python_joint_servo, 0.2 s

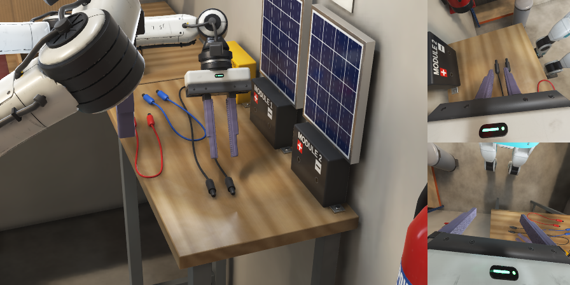R joints 121 12 -88 92 -60 98 -98, 373 3 285, 0 0 -100, 0 100 0, 128. L joints 73 29 -62 48 -80 89 -80, 598 176 66, -6 -56 -83, -100 9 1, 30. Torso joints 363. Camera 260 -918 767, 24 83 -51, 96 -27 1
right.servo_j([2.105, 0.214, -1.528, 1.597, -1.042, 1.703, -1.711])
right.gripper.move(0.128)
left.servo_j([1.279, 0.513, -1.086, 0.842, -1.392, 1.552, -1.391])
left.gripper.move(0.030)
torso.move(0.363)

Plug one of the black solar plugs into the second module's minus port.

left.servo_j([1.268, 0.492, -1.092, 0.798, -1.404, 1.526, -1.425])
